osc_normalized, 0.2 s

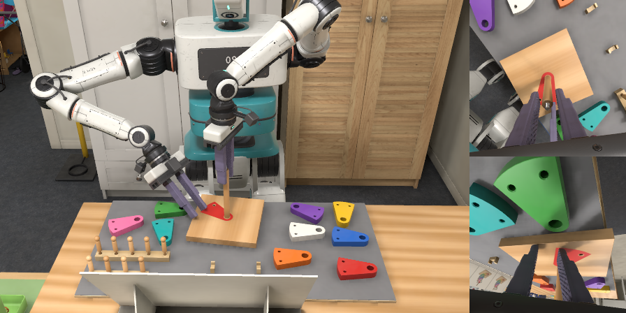R 372 -128 846, 44 55 -71, -78 63 0, 32. L 391 -47 970, 0 0 -100, 85 -52 0, 27. Base. Camera 1426 -102 1681, -84 7 -53, 9 100 -1

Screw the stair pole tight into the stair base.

[0.000, 0.000, 0.000, 0.000, 0.000, 0.000, 0.50, -0.004, 0.001, -0.001, -0.004, -0.003, 0.243, 0.99, 0.000, 0.000, 0.000]
